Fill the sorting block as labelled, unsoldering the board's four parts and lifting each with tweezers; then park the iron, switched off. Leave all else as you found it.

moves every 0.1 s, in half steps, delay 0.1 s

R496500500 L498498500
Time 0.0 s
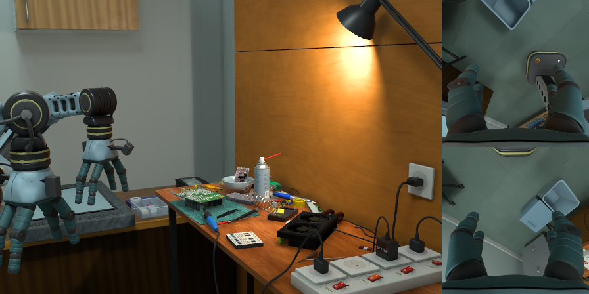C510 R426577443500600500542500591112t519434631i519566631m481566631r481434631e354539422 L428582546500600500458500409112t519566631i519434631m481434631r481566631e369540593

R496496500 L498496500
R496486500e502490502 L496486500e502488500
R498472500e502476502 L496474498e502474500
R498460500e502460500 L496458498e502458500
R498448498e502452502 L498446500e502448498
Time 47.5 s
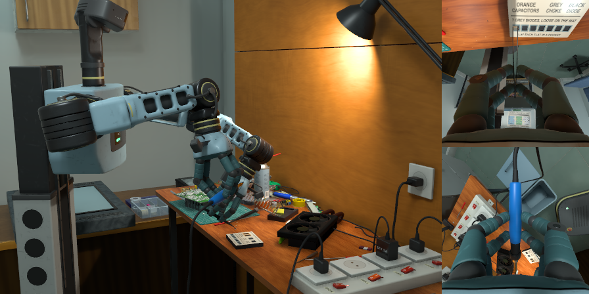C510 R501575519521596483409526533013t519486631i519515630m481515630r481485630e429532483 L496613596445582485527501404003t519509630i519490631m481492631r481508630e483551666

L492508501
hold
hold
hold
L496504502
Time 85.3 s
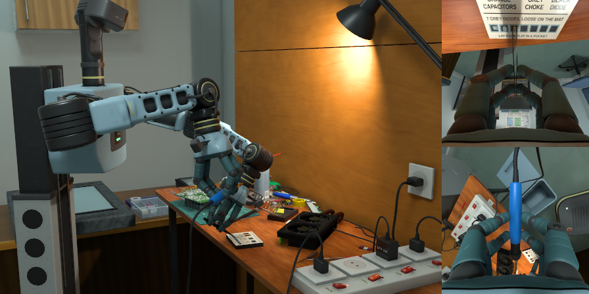C510 R501575519521596483409526533013t518486631i519515630m481515630r481485630e429532483 L496617589445582484528500404003t519509631i519490632m481493630r481509630e481555658

Lt500501500i500500499m500501500r500497500
Lm500502499r500495499
Lt500505500i500496499m500503499
Lt500506500m500505498r500494498
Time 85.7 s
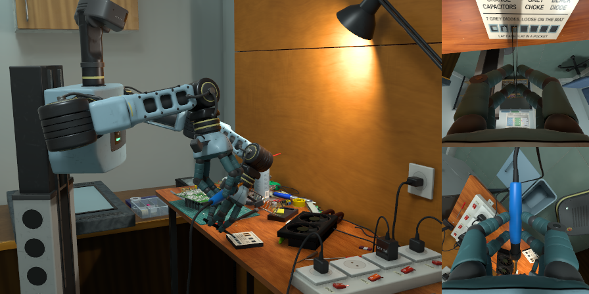C510 R501575519521596483409526533013t518486631i519515630m481515630r481485630e429532483 L496617589445582484528500404005t519510631i519489631m481492631r481509631e481555658

Lt500503500i500495500m500507497r500493497
Li500499501m500508497r500492497
Lm500508496r500492496
Li500502501
hold
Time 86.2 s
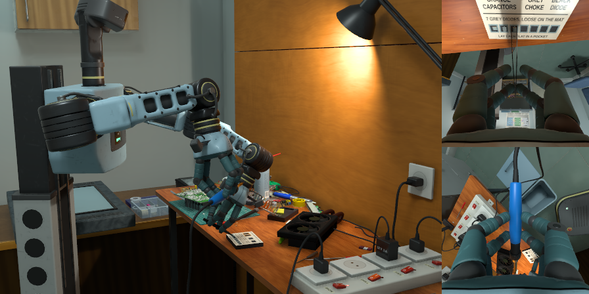C510 R501575519521596483409526533013t518486631i519515630m481515630r481485630e429532483 L496617589445582484528500404011t519514631i519486632m481492631r481508631e481555658

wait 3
L505486505
L513474508
L521460512500498500500
L520456518500494500500
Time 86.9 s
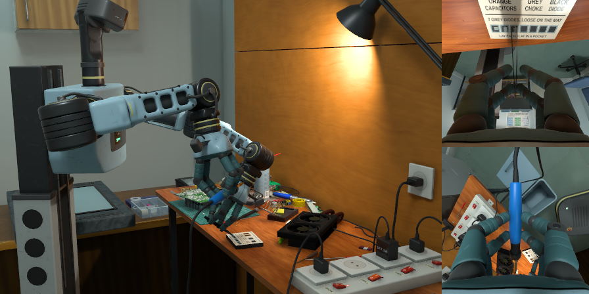C510 R501575519521596483409526533013t518486631i519515630m481515630r481485630e429532483 L497615589445582484528500404010t519514631i519487632m481492630r481508631e482554658

L499460546500482500500
L473470579500468500500
L451480609500456502500e485486679
L439488624500450502500
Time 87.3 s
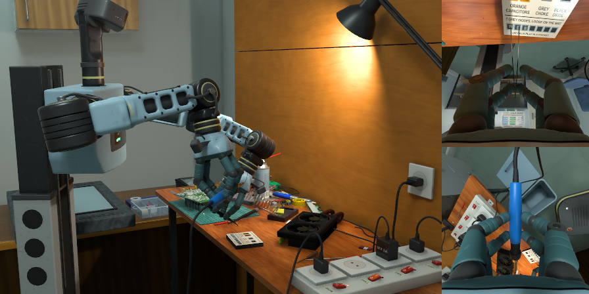C510 R501575519521596483409526533013t518486631i519515630m481515630r481485630e429532483 L498609596448583479537500407010t519514631i519487632m481492630r481508631e483551670

L435496627500448502500
L433500625500446502500
L431504623500446504500
L432508621500448504500
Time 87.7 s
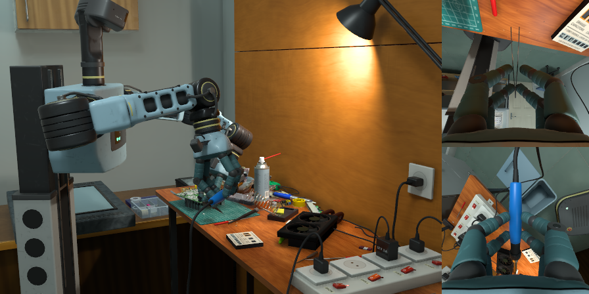C510 R501575520521596483409526533013t518486631i519515630m481515630r481485630e428532483 L488607617458583463564499423010t519514631i519487632m481492630r481508631e474549703

L434514613500452504500
L438518597500458504500
L447520572500464502500
L456522547500472502500
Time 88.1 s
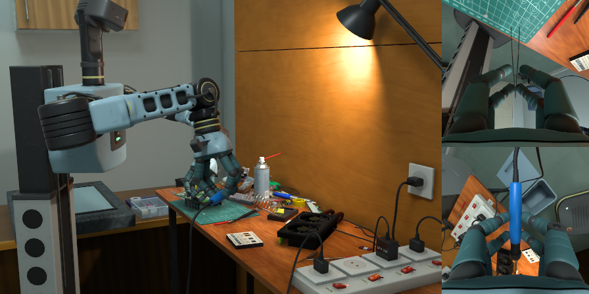C510 R501575520521596483409526533013t518486631i519515630m481515630r481485630e428532483 L477609637470582451584499447010t519514631i519487632m481492630r481508631e452547726

L473516523500482502500
L487510509
L496502502
hold
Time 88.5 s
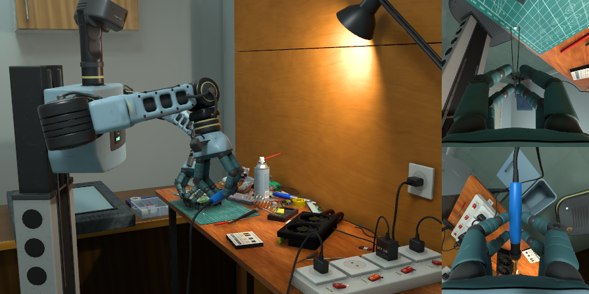C510 R501575520521596483409526533013t518486631i519515630m481515630r481485630e429532483 L472612643476582447591500458010t519514631i519487632m481492630r481508631e442546731

hold
L499514490502490500500
L498530480502480500500
L497534477502480500500
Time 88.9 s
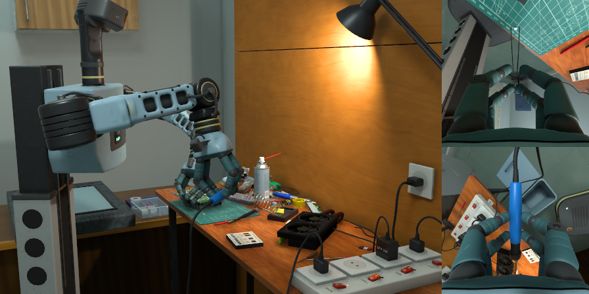C510 R501575520521596483409526533013t518486631i519515630m481515630r481485630e429532483 L472614642478582447592500461010t519514631i519487632m481492630r481508631e442546731

L496528481500486500500
L497516490
L496508496
hold
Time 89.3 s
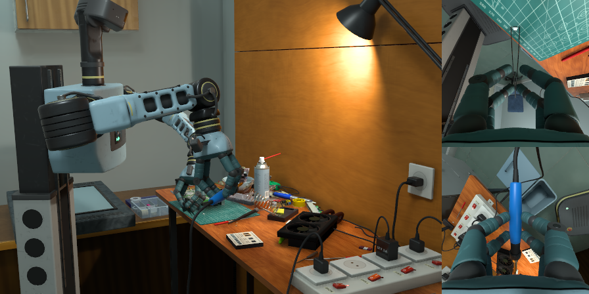C510 R501575520521596483409526533013t518486631i519515630m481515630r481485630e429532483 L472619639482582446595501469010t519514631i519487632m481492630r481508631e444548730

hold
hold
Lt500495500i500503499m500503499r500497499
Lm500505499r500495499
Lr500493498
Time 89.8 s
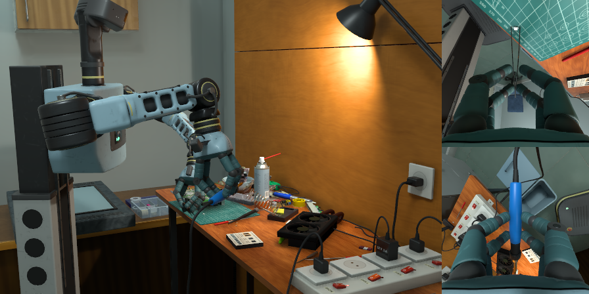C510 R501575520521596483409526533013t518486631i519515630m481515630r481485630e429532483 L472619639482582446595501469007t519512631i519488632m481492631r481508631e444548730

hold
Li500503499m500507498r500492497
Lt500498500i500505498m500509497
hold
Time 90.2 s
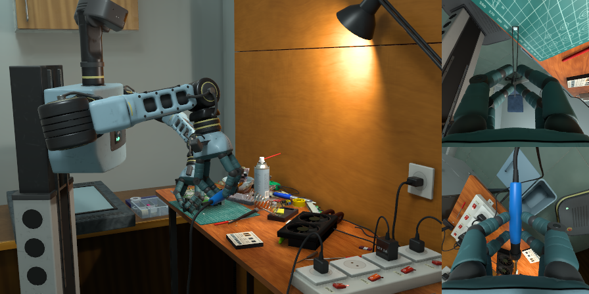C510 R501575520521596483409526533013t518486631i519515630m481515630r481485630e429532483 L472619639482582446595501469004t519510631i519489632m481491631r481508631e443548730

hold
hold
L501478506
L503462512
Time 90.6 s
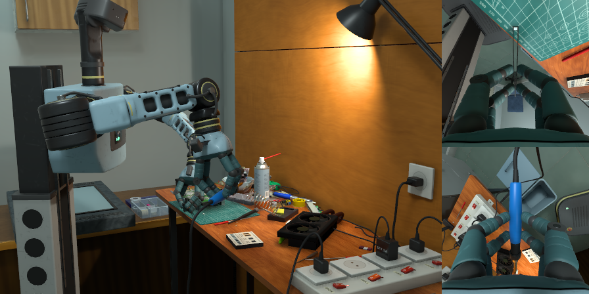C510 R501575520521596483409526533013t518486631i519515630m481515630r481485630e429532483 L472619639482582446595501469003t519509632i519490631m481492632r481508631e443548730

L503464512
L499480506
L498494502500500500500
hold
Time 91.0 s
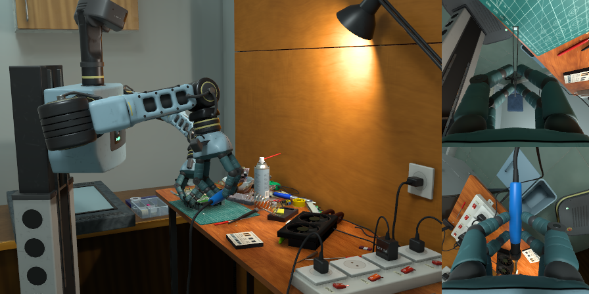C510 R501575520521596483409526533013t518486631i519515630m481515630r481485630e429532483 L472613640482582446595500469003t519509632i519490631m481492632r481508631e441547731

hold
L523496478500516500500
L546492451500534500500e597508447
L568492415500552498500
L575492394500558498500
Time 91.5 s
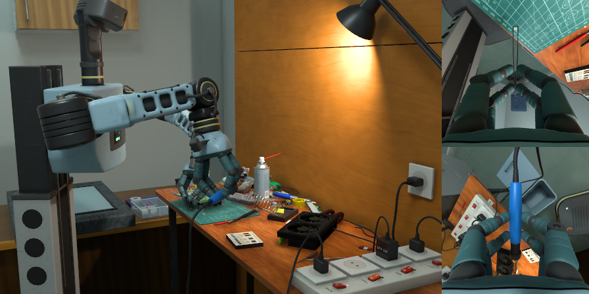C510 R501575520522596483409526533013t518486631i519515630m481515630r481485630e429532483 L476613637477582447592501461003t519509632i519490631m481492632r481508631e448548728

L575494378500562498500
L569492373500564498500
L566494369498564498500
L561494370498562498500
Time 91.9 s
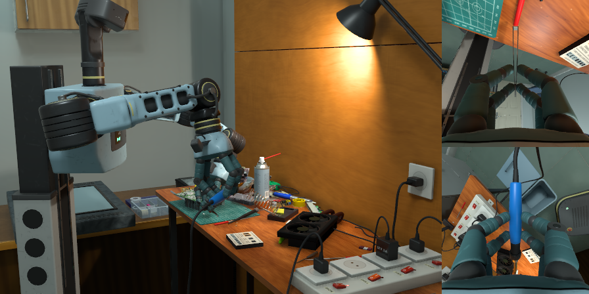C510 R501575520521596483409526533013t518486631i519515630m481515630r481485630e429532483 L489612618459582460571501430003t519509632i519490631m481492632r481508631e473551704

L555496376498556498500
L543496388498550498500
L522502412500540496500
L505506438500530496500
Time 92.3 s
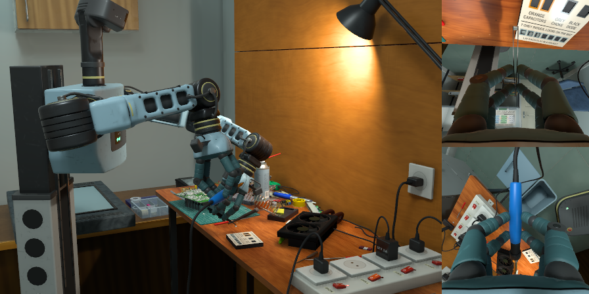C510 R501575519521596483409526533013t518486631i519515630m481515630r481485630e429532483 L499611596447581476541501409003t519509632i519490631m481492632r481508631e483553669

L490516465500518496500
L486520484
L488518497
L492508501
